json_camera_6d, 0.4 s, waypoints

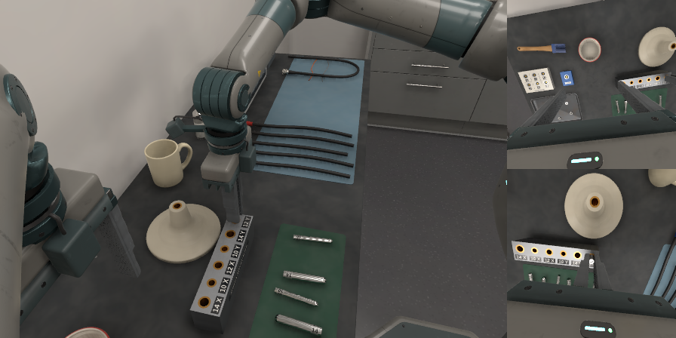R -37 85 687, 4 76 64, 27 -63 73, 11. L -173 166 383, 4 76 64, 27 -63 73, 128. Camera 589, -4 -76 -64
{"right": {"position": [-0.037, 0.085, 0.687], "rotation": [-0.962, -0.143, 0.234, 0.271, -0.629, 0.729], "gripper": 0.011}, "left": {"position": [-0.173, 0.166, 0.383], "rotation": [-0.962, -0.142, 0.232, 0.268, -0.631, 0.728], "gripper": 0.128}}

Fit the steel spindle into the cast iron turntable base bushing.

{"right": {"position": [-0.038, 0.047, 0.654], "rotation": [-0.962, -0.144, 0.233, 0.271, -0.629, 0.729], "gripper": 0.000}, "left": {"position": [-0.173, 0.166, 0.383], "rotation": [-0.962, -0.142, 0.232, 0.268, -0.630, 0.729], "gripper": 0.128}}
